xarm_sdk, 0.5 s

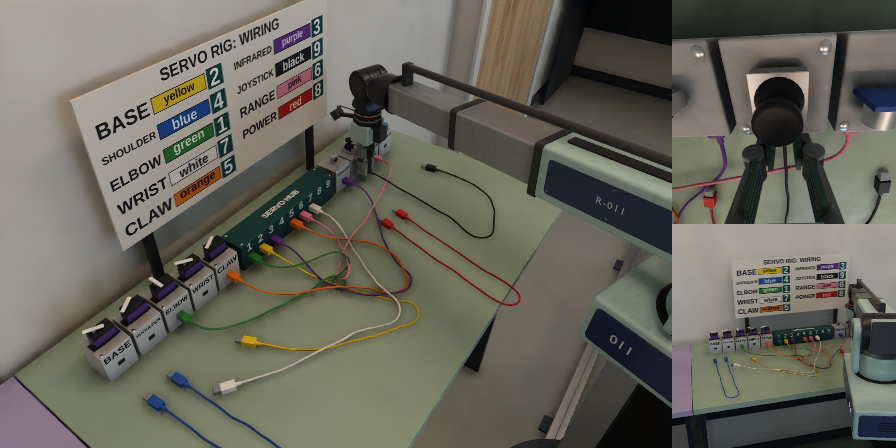R 41 -791 839, 0 1 -100, -95 -32 -1, 15. Base. Camera 752 72 1608, -44 -62 -65, -82 58 1
arm.set_servo_cartesian([41.0, -791.4, 838.9, -179.7, 0.5, -71.4])
arm.set_gripper_position(131)
base.move(0.0, 0.0, 0.0)

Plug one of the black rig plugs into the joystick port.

arm.set_servo_cartesian([43.1, -797.9, 839.0, -179.7, 0.1, -71.4])
arm.set_gripper_position(0)
base.move(-0.2, -0.1, 0.0)
